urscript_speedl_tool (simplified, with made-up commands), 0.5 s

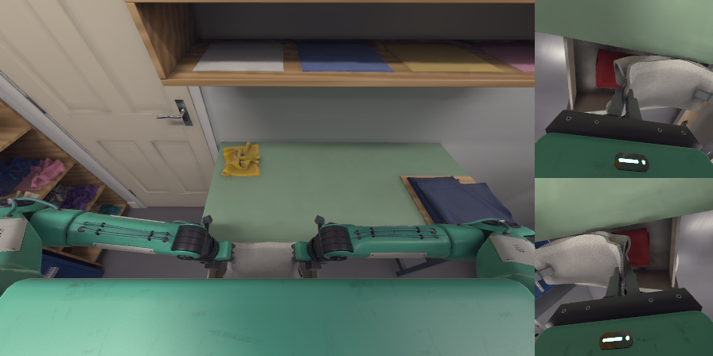R 101 655 152, -34 94 0, 94 34 0, 9. L -126 657 153, 34 94 0, 94 -34 0, 8. Base. Head 0 52. Camera 1527, 0 79 61, 100 0 0

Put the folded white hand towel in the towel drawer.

right: speedl(in_tool([-0.035, 0.027, 0.085, -0.12, -0.01, 0.00]), a=5)
right: rq_move(245)
left: speedl(in_tool([-0.035, -0.032, 0.082, 0.12, -0.01, 0.00]), a=5)
left: rq_move(245)
set_base([0.000, 0.000, 0.000])
set_head([0.00, 0.00])
